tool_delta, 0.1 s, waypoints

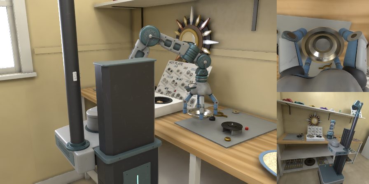R 312 422 1217, 0 100 0, 15 0 99, 132, tips 0 -76 158, 75 0 158, 0 76 158, -76 0 158. Base. Camera 505, 0 25 97, 100 2 0

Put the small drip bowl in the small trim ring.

R571577462500499501485t500509501i485500502m500485502r515500502 B500500500
